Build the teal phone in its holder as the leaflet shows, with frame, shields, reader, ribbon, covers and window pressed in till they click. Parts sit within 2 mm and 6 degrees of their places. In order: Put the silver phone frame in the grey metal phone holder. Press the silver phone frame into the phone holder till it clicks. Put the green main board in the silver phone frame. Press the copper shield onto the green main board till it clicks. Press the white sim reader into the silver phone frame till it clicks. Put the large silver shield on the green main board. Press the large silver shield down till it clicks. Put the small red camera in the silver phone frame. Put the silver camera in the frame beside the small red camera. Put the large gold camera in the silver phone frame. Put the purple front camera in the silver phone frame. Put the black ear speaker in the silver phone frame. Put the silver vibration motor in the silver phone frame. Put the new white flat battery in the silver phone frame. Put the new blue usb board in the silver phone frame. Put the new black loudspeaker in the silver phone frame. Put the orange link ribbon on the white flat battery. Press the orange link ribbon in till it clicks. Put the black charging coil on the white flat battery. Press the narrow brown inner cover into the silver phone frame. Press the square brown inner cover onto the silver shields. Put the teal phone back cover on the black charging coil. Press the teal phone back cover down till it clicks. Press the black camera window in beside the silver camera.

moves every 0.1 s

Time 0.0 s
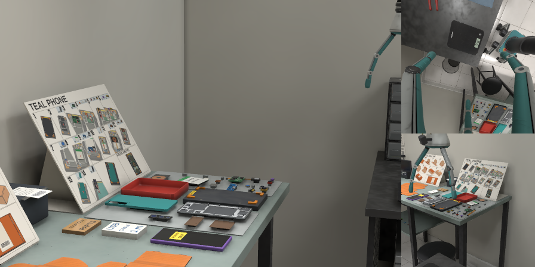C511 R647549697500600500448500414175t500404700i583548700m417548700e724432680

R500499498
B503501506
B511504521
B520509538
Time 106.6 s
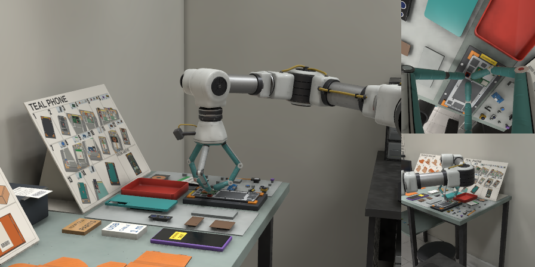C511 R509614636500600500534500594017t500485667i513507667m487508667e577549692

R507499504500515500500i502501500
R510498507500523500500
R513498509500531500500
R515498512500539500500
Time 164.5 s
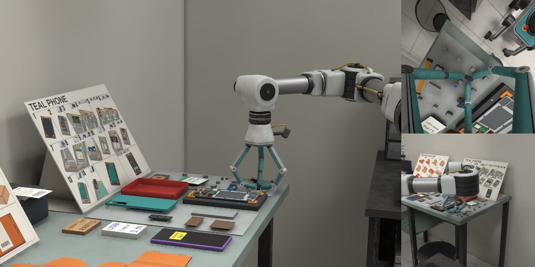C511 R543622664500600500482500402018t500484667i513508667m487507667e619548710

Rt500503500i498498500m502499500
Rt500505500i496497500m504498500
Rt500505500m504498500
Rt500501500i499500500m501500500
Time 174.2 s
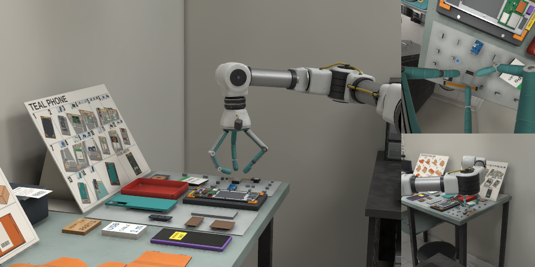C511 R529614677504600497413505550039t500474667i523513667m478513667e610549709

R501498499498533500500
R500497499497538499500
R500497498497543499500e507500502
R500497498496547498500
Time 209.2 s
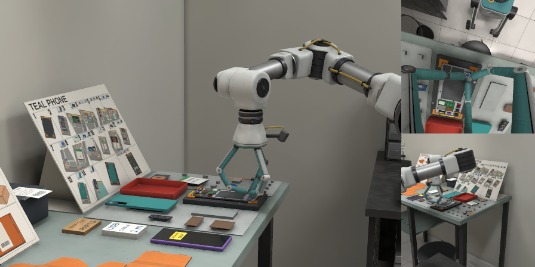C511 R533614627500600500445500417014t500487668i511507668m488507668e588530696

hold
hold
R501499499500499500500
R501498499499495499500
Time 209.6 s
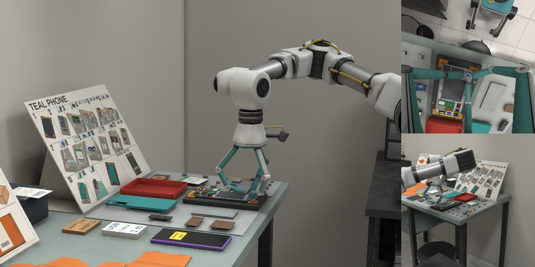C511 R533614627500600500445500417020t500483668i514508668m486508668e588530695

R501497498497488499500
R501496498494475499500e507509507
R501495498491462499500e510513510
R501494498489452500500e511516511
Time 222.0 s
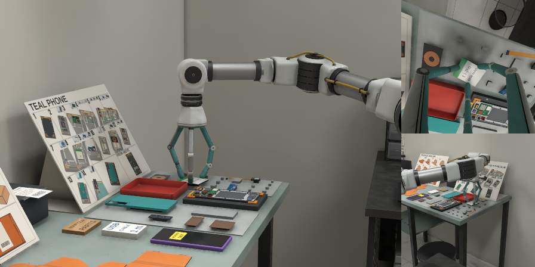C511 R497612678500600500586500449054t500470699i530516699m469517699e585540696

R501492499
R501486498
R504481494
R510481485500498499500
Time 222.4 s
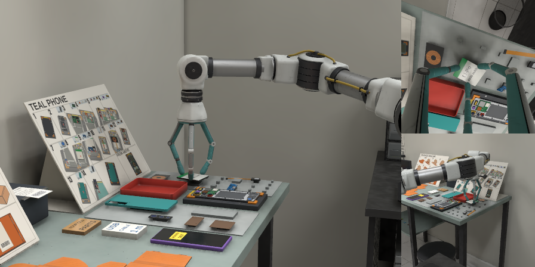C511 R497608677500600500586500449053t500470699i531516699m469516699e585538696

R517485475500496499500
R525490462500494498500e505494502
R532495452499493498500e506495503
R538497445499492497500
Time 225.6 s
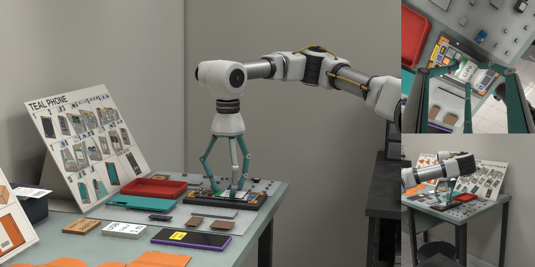C511 R521609638503600503595499468056t500467701i531517701m470516700e585535695

Ri490498498m507499499
R501499499i490498498m508499499
Rt500501500i489498498m509499499
Rt500497499i493500498m505501499
Rt500492499i496502498m502504499
Rt500492499i497503498m501504499
Rt500497500i498503498m501504499
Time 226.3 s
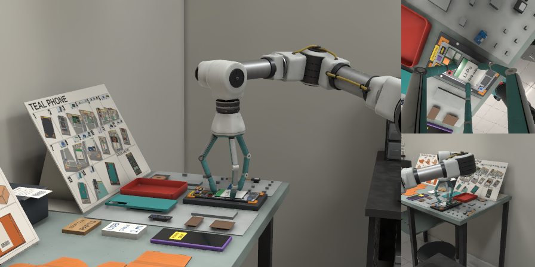C511 R521609638503600503595499468060t500461700i530518700m469518700e585535695

Ri499502499m500503499
Ri501501499m499501499
R501499499500500501500i504500501m497499500
R501498499499500502500i505499501
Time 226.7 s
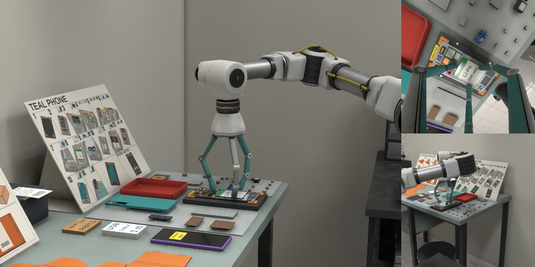C511 R521609638503600503595499468063t500461700i530520698m469521699e585535695

R501496500499500503500m498499501
R502493500
R502491499
R502491499
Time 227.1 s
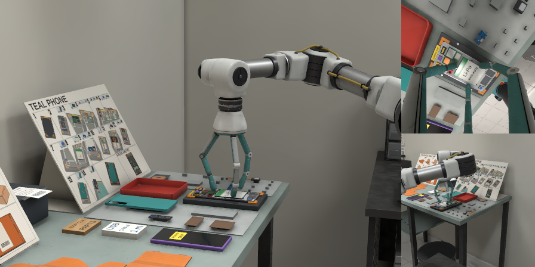C511 R521608638500600502595501468065t500461700i534519699m467520700e587534696

R501492499
hold
hold
hold
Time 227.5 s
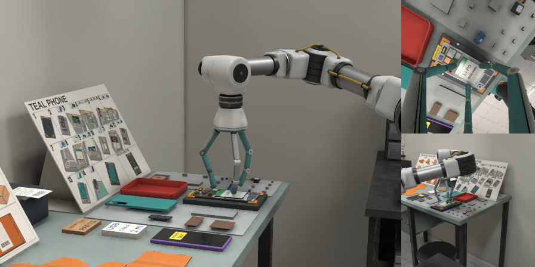C511 R522606638500600502595501468065t500461700i534519699m467520700e587534696

hold
R501497499499500500500
R501495499
R501493499
R501491499499500500500
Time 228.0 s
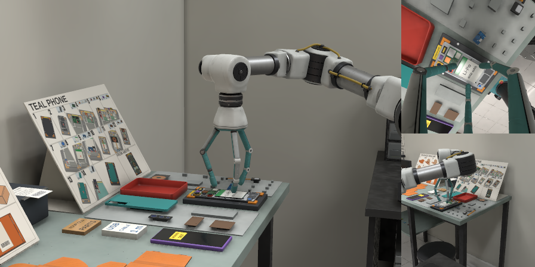C511 R522605638500600501595500468065t500461700i534519699m467520700e588534696

R500491499
R500492499
hold
hold
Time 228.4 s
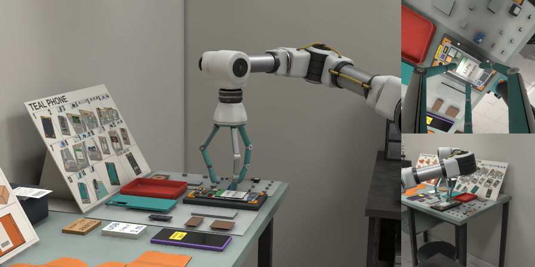C511 R521603638500600500595500468065t500461700i534519699m467520700e588533696

hold
R501498499
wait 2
Rt500497501i503502501m497501501
Rt500484503i515509504m485508503
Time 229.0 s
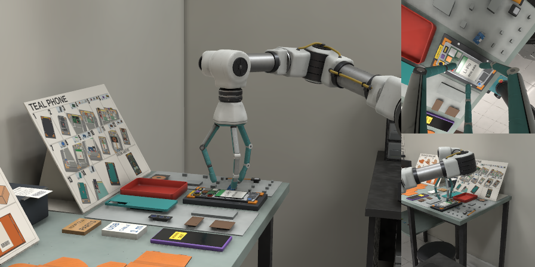C511 R522603638500600500595500468069t500459700i535520700m465520700e588533696

Rt500466503i532519504m468518503
Rt500453500i541524500m458524500
Rt500464497i534520496m466520496
Rt500478496m481511496
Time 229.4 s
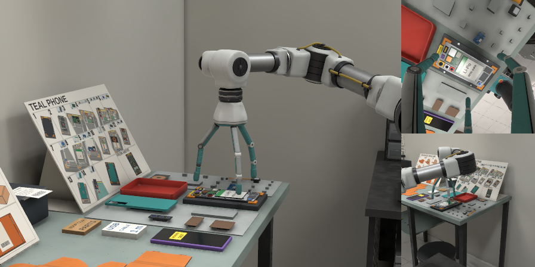C511 R522603638500600500595500468171t500409701i580546701m420546701e588533696

Rt500492498
hold
hold
Rt500506500i495497500m505497500
R501499499500499500500t500512500i490494500m510494500
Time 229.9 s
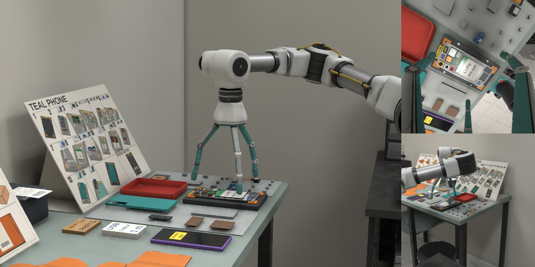C511 R522603638500600500595500468172t500408700i580546700m420546700e588533696

R501499500500498500500t500512500i490494500m510494500
R501499501501496500500t500511500i490494500m510495500
R501500501502495500500t500512500i490494500m510495500
R501500502502494499500t500511500i490494500m510495500
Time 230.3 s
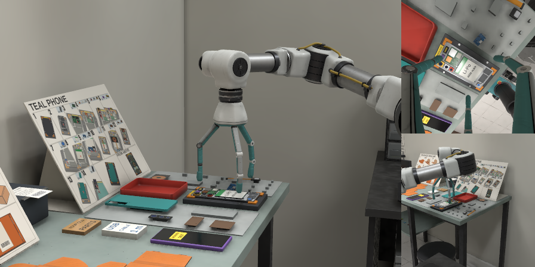C511 R522603639500600501596500472140t500424700i566538700m434539700e588533696

R501500502502493499500t500511500i490494500m509494500
R501500503502492499500t500511500i490494500m510494500
R501500504503491499500t500511500i490494500m510494500
R501499504503489499500t500511500i490494500m510494500
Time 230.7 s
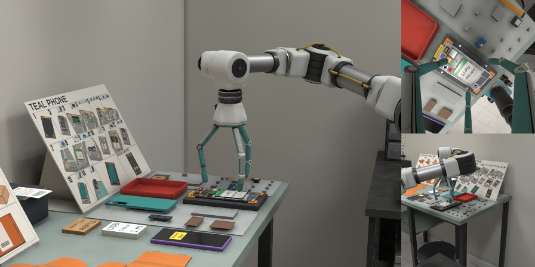C511 R522604640501600504598499481111t500438700i553531700m446531700e588533696

R501500505503488498500t500511500i490494500m510494500
R502500505503488498500t500511500i490494500m510494500
R502500505504487498500t500512500i490494500m510494500
R502500505504486498500t500512495i490494495m510494497
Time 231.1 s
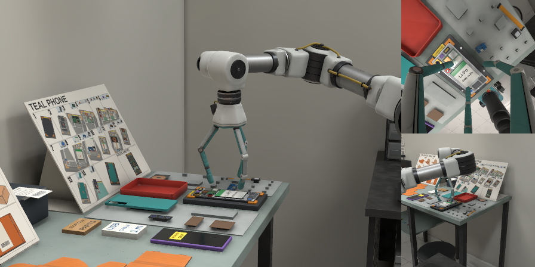C511 R522604642503600508600497495082t500453700i541523700m458524700e587533696

R502500506504485497500t500512485i489494485m510494487
R502500507504485497500t500512474i490494476m510494478
R501501507504485496500t500512474i490495474m510494472
R501501507504484496500t500511484i491495483m509495481e498498498
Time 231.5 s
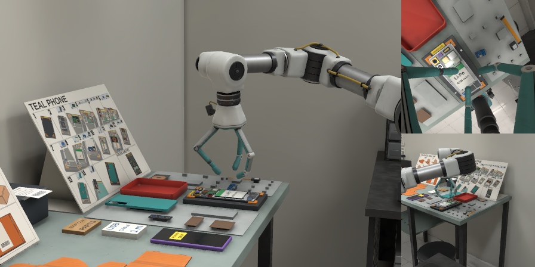C511 R523604645505599512599494510050t500469674i527515675m472516677e586533695

R502501507504484496500t500510493i491495492m509495490
R502500507504484496500t500509499i493496498m508496498
R502500507503484496500t500512499i490494499m510494499
R501501507503484495500t500504500i498499500m503498500
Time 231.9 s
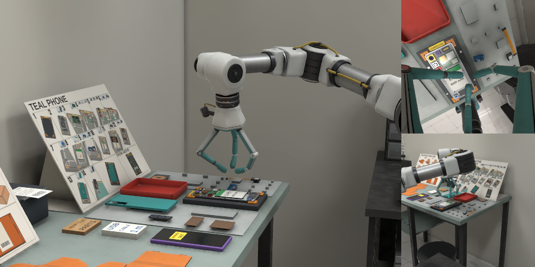C511 R524605648507598516595489527025t500482668i517510667m483510668e585532694

R501501508504483495500t500503498i496498498m504498498
R502501508504483495500t500502500i498499500m502499500
R502501507504483495500t500504500i496498500m504498500
R502500507503484494500t500504501i497498501m503498501
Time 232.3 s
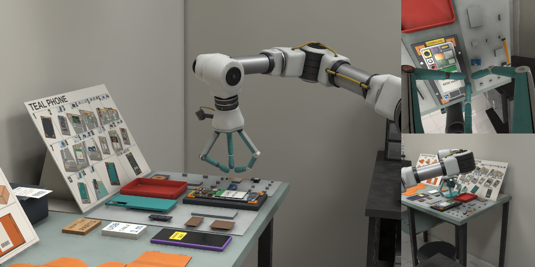C511 R524606651510597522587481546015t500487667i512507667m488507667e584532694

R502500507503484494500t500501500i499499500m501499500
R502501507503485494500t500503498i496498498m504498498
R502501507503485495500t500501500i499499500m501500500
R502501506503485494500t500503499i497498499m503498499
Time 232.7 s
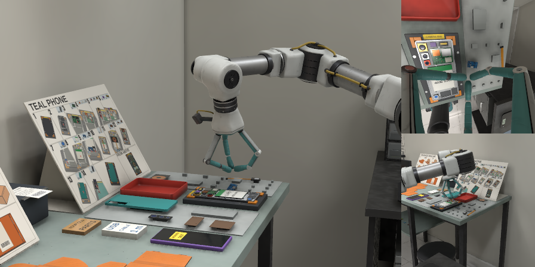C511 R525606654512596527576474560009t500490666i509505666m490506666e583532693

R501500506503486494500t500498501i501501501m499500501
R501500506503487494500t500499501i501500501
R501500506502488495500i501501501m499501501e499496498
R502501506502488495500e501491498
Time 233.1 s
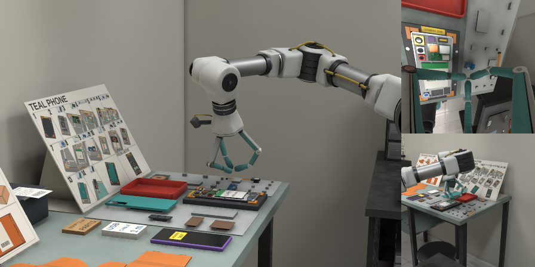C511 R525607657514594531564468570010t500489667i510506667m490506667e582532692

R502500505502489495500e501491498
R502500504502489495500e500491497
R501500504501491496500e499494497
R501500503501492496500
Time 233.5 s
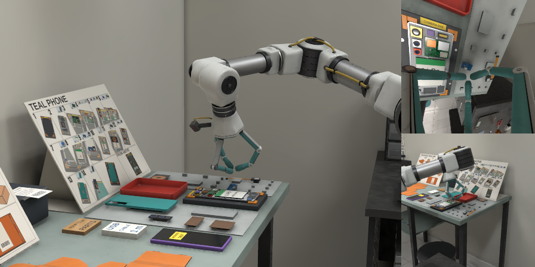C511 R526607659515593534555464575010t500489667i510506667m490506667e582528691

R501500503501493497500
R501500502501494497500
R501501502501495498500
R501503501501496498500
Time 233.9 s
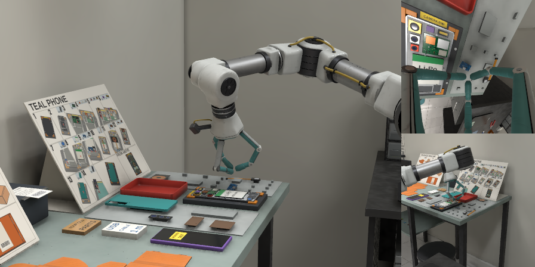C511 R526607660516592536547461579010t500489667i510506667m490506667e582528691

R501505500
R501506500
R501507499
R501508499
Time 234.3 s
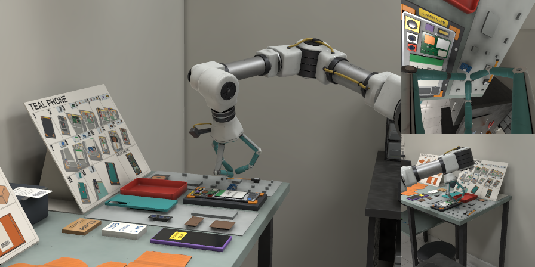C511 R526610660516592536546460580010t500489667i510506667m490506667e582529691

R501508499
R500508499
R500507499
R500507499
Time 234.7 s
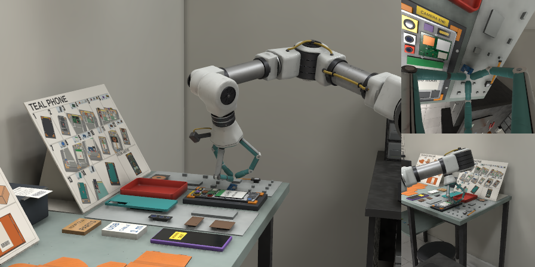C511 R526613661516592536546460580010t500489667i510506667m490506667e581530691

R501506499
R501505499
R501504499
hold
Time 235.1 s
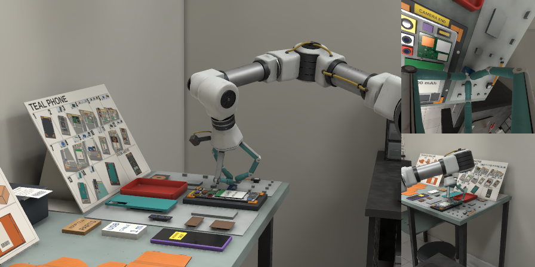C511 R526615661516592536546460580010t500489667i510506667m490506667e581531691

R501501499
hold
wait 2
R501499499499499501500t500499500i501500500m499500500
R501500499
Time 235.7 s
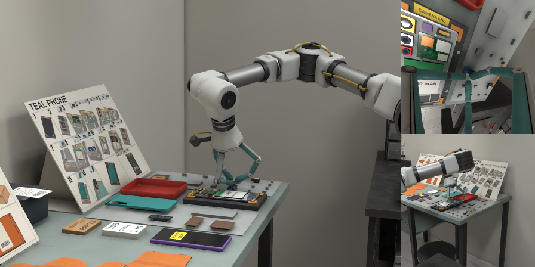C511 R526615661516592536546461580010t500489667i510506667m490506667e581532691

R502503501498499502500
R502505502
R502507502499499501500
R502508502
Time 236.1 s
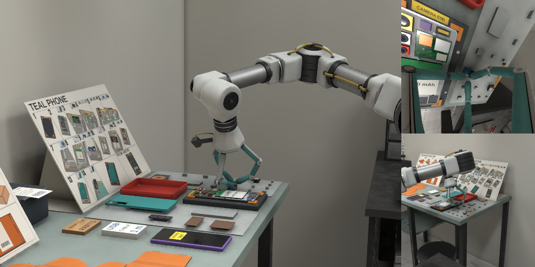C511 R526617661514593535545463581012t500488667i511506667m489506667e583533693

R501507502
R501506502
hold
hold
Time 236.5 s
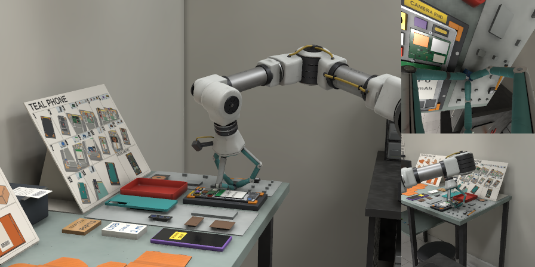C511 R527619662514593535545463581012t500488667i511506667m489506667e583534693

hold
Rt500505500i496498500m504498500
hold
Rt500505500m504498500
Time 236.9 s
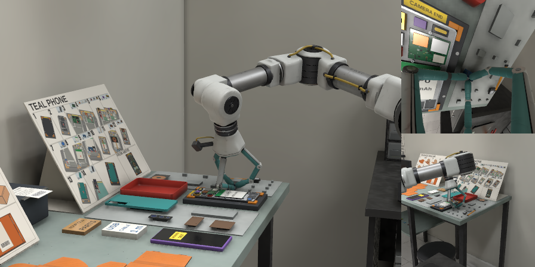C511 R527619662514593535545463581007t500490667i509505667m491505667e583534693

Rt500499500i496498500m500501500
Rt500501500i499500500m501499500
Rt500503498i497498498m504498497
Rt500505497i495497496m506496496
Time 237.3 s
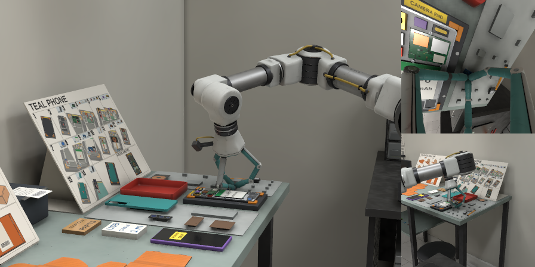C511 R527619662514593535545463581004t500492667i507504668m492505668e583534693

Rt500505497i494496496m507496496
Ri494497497
Ri494497496
Ri494497497
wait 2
R501496499
R501492499
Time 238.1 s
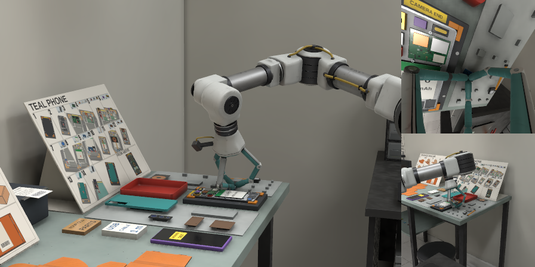C511 R527619662514593535545463581004t500493666i507504667m492505667e583534693

R502487497499499500500
R505483491497499501500
R511484478491496502500
R518487463485494503500
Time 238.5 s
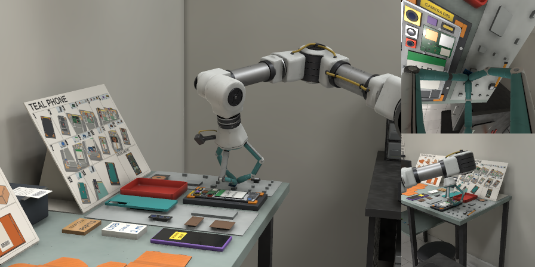C511 R528615658512595530543468584004t500493666i507504667m492505667e585533694

R524491450480491504500e520506515
R528495443477490505500i493496496m507495496e522508516
R526498445478490506500t500506497i492496495m508495495e522510516
R523500453482492505500i492495495m509494495e517514514
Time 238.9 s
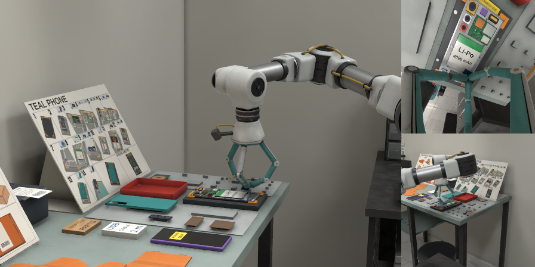C511 R535614639502600508535492593004t500493667i507504667m492505667e591534699

R515501469488495503500e512511510
R508502483i493496495m508495496
R503502493t500505498i494497496m506496497
hold
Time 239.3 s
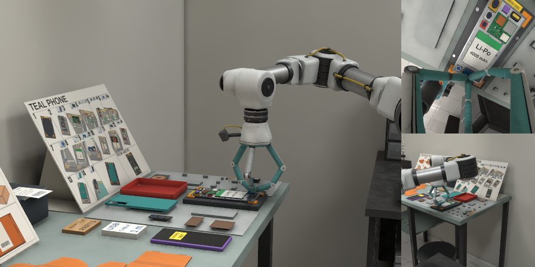C511 R537615633500600500532500595004t500493667i507504667m492505667e594536700

R501501498499500500500
hold
hold
hold
R500499500502500502500
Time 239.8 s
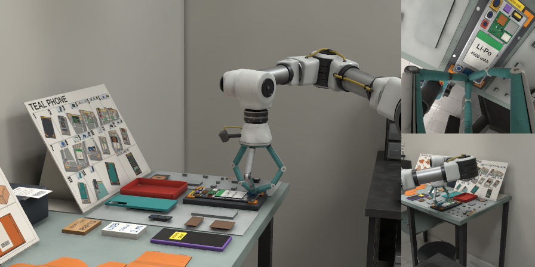C511 R537615633500600500532500595004t500493667i507504667m492505667e594537701

R500500500504500503500
R500502500505500504500
R500503500505499505500
R500504500504500504500
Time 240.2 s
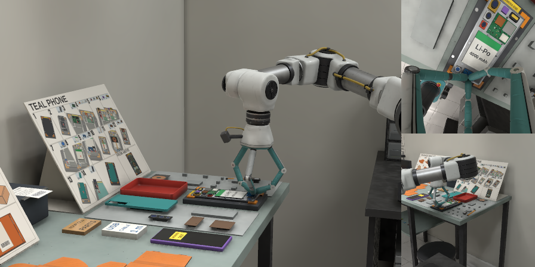C511 R537616633496600504532497595004t500493667i507504667m492505667e593536700

R501504500
R501503499
R501503499
R502501497
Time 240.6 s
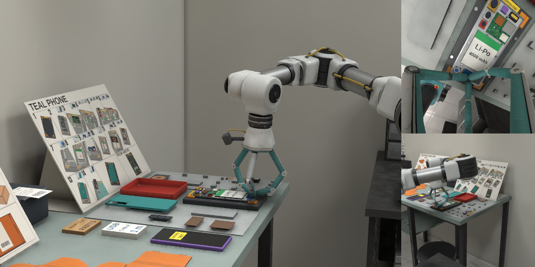C511 R537617634494600506532496595004t500493667i507504667m492505668e593536700

R502501496
R502500495
R502500494t500505497i493496495m508495495
R503500496500499499500t500506497i492495495m508494495
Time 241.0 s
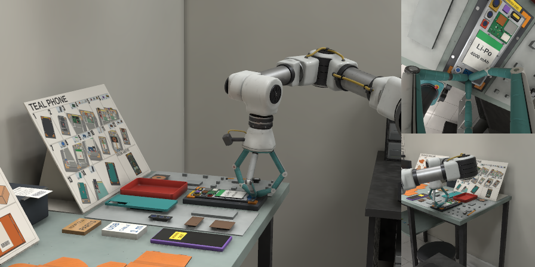C511 R537618633494600506532496594004t500493666i507504668m492506668e592536700

R503500498499499498500t500506496i491495494m509494494
R503500498497500497500t500505497i491494494
R502501498496500496500
R502501498496500496500
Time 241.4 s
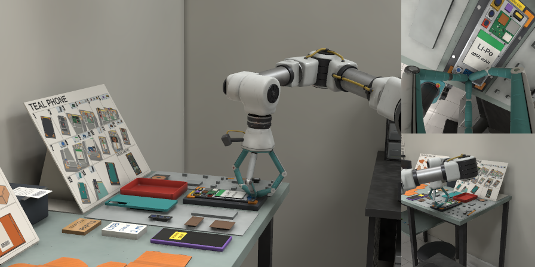C511 R537618633497600504532498595004t500493666i507505667m493506668e593537700

R501501499496500497500
hold
R501500499t500504498i493496496m506495496
Rt500502499i497499499m502498499
